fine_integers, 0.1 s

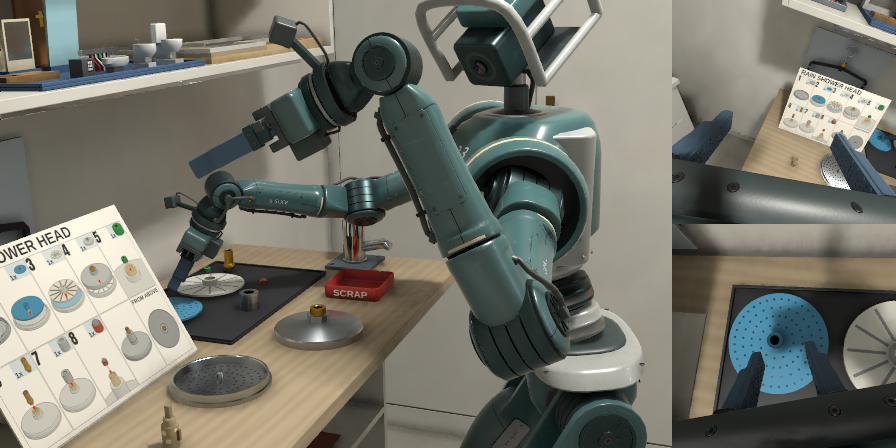R 660 -244 77, 50 -1 -86, -3 -100 -1, 46. L 402 436 446, 88 -17 -44, -17 -98 3, 110. Base. Camera 201 1369 606, 8 -96 -25, -100 -7 -4
66027,-24417,7669,30301,-448,8208,4577,40189,43605,44561,25643,-2003,15950,11000,0,0,0

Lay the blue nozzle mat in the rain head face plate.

66308,-24079,7223,30297,-430,8238,4577,40199,43603,44557,25643,-2002,15949,11000,-8,-7,0
